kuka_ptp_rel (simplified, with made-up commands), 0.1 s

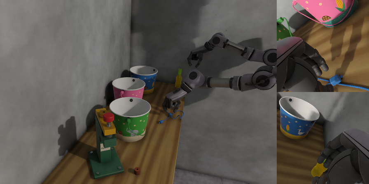R joints 46 -15 60 -8 -65 10, 726 -107 200, 6 15 -99, 100 0 7, 26, tips 15 26 124, 22 67 126, 5 67 125, -11 40 66, -27 38 59. L joints 42 -5 34 -40 -53 58, 682 284 41, -2 8 -100, -78 -62 -3, 27, tips 15 -26 124, 22 -67 125, 5 -67 125, -11 -40 66, -27 -38 59. Torso joints 536. Base. Camera 249 1289 627, 50 -77 -41, -83 -56 4

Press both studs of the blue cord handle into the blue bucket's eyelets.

R: PTP_REL {A1 -0.05, A2 0.01, A3 0.07, A4 0.00, A5 -0.03, A6 -0.02}
R: GRIP(26.4)
L: PTP_REL {A1 1.06, A2 0.00, A3 -4.33, A4 -2.49, A5 2.48, A6 4.12}
L: GRIP(27.0)
